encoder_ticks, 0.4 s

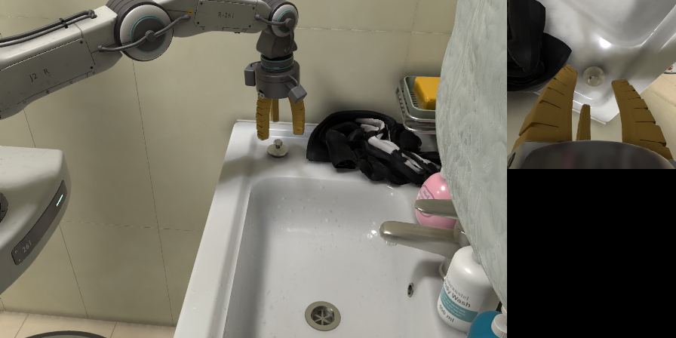R joints -40 72 33 71 -96, 531 391 868, 5 4 -100, -69 -72 -6, 63. Torso joints 477. Camera 580 -513 1410, -9 81 -58, 99 11 0
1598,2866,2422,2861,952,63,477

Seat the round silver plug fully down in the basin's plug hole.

1597,2890,2456,2802,953,38,477
